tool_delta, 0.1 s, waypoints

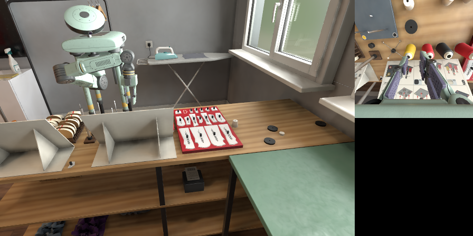R -288 463 1048, -7 99 -10, 100 7 3, 28. Base. Camera 666, -2 49 87, 100 4 0

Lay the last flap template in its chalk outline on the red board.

R482471504498504499500 B500500500
